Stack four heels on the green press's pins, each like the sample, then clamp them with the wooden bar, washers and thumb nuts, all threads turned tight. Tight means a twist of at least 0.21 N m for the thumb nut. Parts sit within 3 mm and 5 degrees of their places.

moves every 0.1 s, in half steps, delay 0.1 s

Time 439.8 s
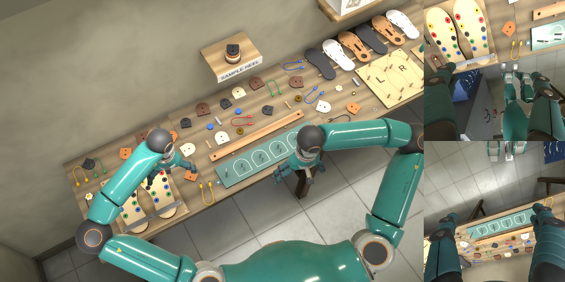C562 R556801379500600500402500483126t500425646i512574647m488574647e628759383 L455809383499600499598501518126t500575645i512426647m488426647e413763322

hold
R501492498e495510509 L500492500e496506505
R501474498502500501500e488518520 L501474498502500501500e493512510
R499458498e484512520 L501456498e494506513
R501452498e481504516 L499448498502500501500e498500516
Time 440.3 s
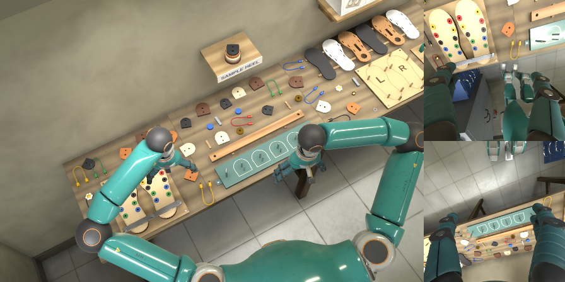C562 R556796378500600501402500482126t500425646i512574647m488574647e626761386 L455803383499600500598501518126t500575645i512426647m488426647e413764324

R500454500e485496508 L498452499e500496515
R499466502e489496503 L499468502e503496513
R499490504498502499500e491510504 L501492502496500499500e504510516
R499504504e492520506 L499506504e502520515
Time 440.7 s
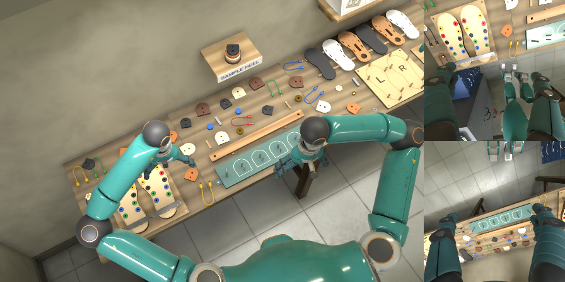C562 R556788378500600501401500483126t500425646i512574647m488574647e623761388 L455795383500600500598500518126t500575645i512426647m488426647e413764327

R499506502498500499500 Le500518508
L500504500
hold
L501496498
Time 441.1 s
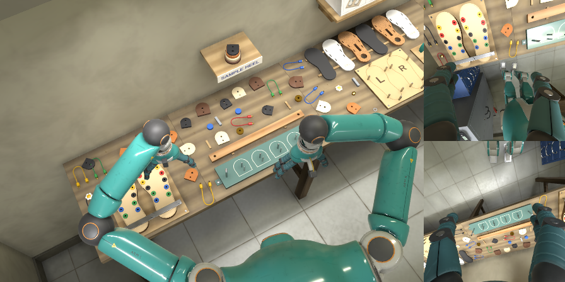C562 R556789379500600500402500483126t500425646i512574647m488574647e623763388 L455797383500600500598500518126t500575645i512426647m488426647e413766328

R501498502500496500500t500508500i500492500m500492500 L501496498499496502500t500492500i500509500m500509500
R503498505500488500500t500512500i500488500m500488500e505492495 L501490498500490500500t500488500i500512500m500512500e502486501
R505502512500476500500t500511500i500489500m500489500e515488492 L507488496500478500500t500489500i500511500m500511500e500476494
R511514520502462501500t500509499i500490499m500490499e526490489 L513490489500462500500t500491499i500511499m500511499e502468486
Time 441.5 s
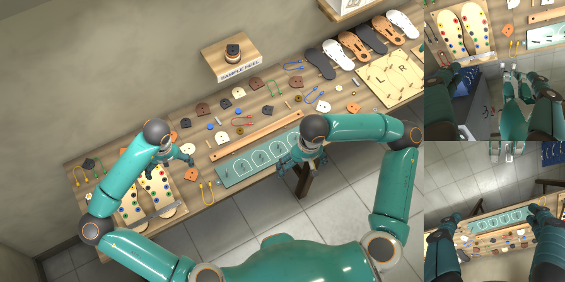C562 R556789380500600500404500473110t500436646i512563647m488563647e624762387 L456795382499600499596501527110t500565646i512437647m488437647e413764328

R522526527502448501500t500507500i500489500m500489500e538492483 L519500484500450500500t500493500i500511500m500511500e500472485
R530534533500440500500t500506500i500489500m500489500e548490478 L524510480500442500500t500494500i500511500m500511500e497484489
R537536533500438500500t500506500i500488500m500488500e550496477 L525514478500436500500t500494500i500512500m500512500
R541534530502436501500t500507500i500489500m500489500e549514480 L525518478501436498500t500493500i500510500m500510500
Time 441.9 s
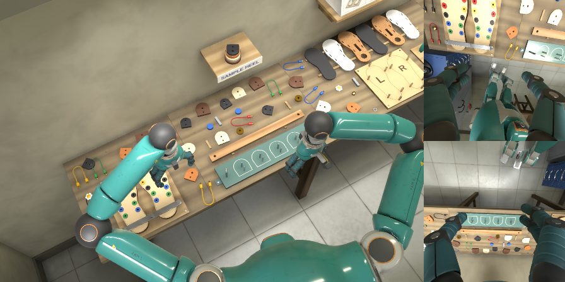C562 R563796387500600500423500436090t500444646i512550647m488550647e633760383 L460796378499600500577501564090t500557646i512450647m488450647e413760325

R547528525502436501500t500507500i500496500m500496500 L523518477501436498500t500492500i500505500m500505500
R552522521500436500500t500508500i500496500m500496500 L520516479500434500500t500492500i500504500m500504500
R557522518500436500500t500508500 L518516480500434500500i500501500m500501500
R559518512502436501500t500502500i500494500m500494500 L516516480500434500500t500498500i500506500m500506500
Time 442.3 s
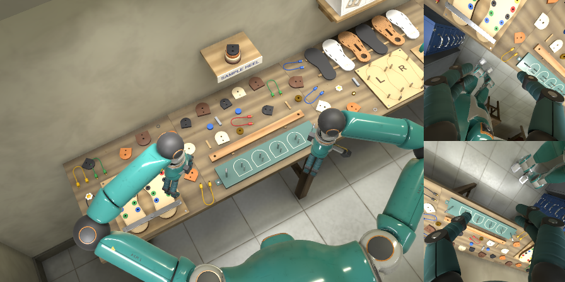C562 R574802391499600500462499408075t500452646i512544647m488544647e644766379 L465800374499600500537500593075t500548646i512456647m488456647e412759323

R558516508502438499500i500499500m500499500 L511520482500436500500i500501500m500501500
R555518503502440499500t500502500 L508526486500440500500t500497500
R544522500500448500500t500508499i500495499m500495499 L505530491500450500500t500492500i500505500m500505500
R529526500500460500500t500503500i500501500m500501500 L502530494501464498500t500497500i500499500m500499500
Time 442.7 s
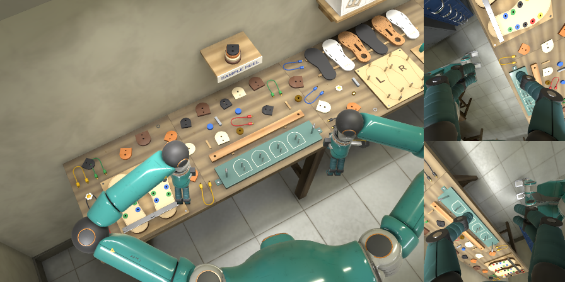C562 R585806392499600500505500400069t500455646i512542647m488542647e654769371 L467806370499600500494500600070t500545646i512458647m488458647e412760322

R515524500501474498500e514502487 L501526498501478498500
R504516499501486498500t500498500 L500516500500488500500e499496496
R501508498500494500500 L500508500
L500502500500498500500
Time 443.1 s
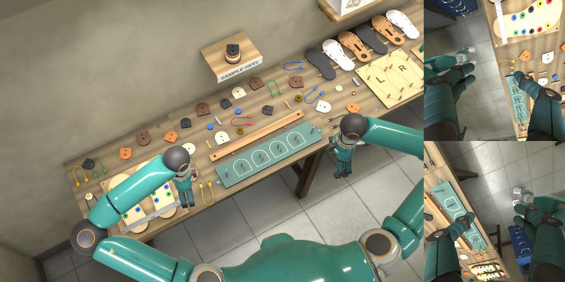C562 R587810392500600500518500402069t500456646i512542647m488542647e656769369 L467810370500600500482500598069t500544646i512458647m488458647e411760321

hold
hold
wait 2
B501499501
B504495504
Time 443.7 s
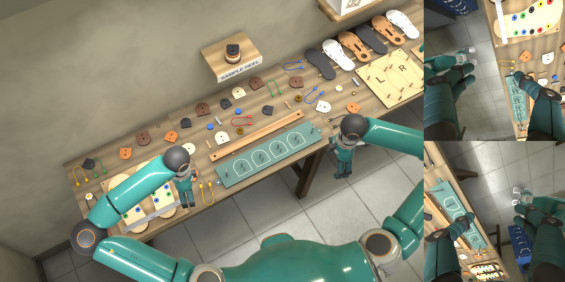C562 R587810392500600500518500402070t500456645i512543647m488543647e656770369 L467810370500600500482500598070t500544646i512457647m488457647e411760321

R501500502 B508490508
B513485512
B518480515
B522476519
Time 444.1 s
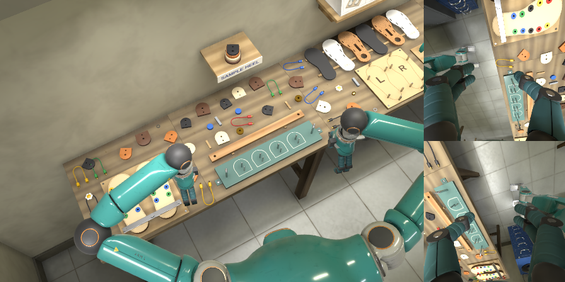C562 R589810400500600500522501402070t500456645i512543647m488543647e659770379 L469810373500600500479500598070t500544646i512457647m488457647e415760323

B525473522
B527470525
B529467527
B531465528
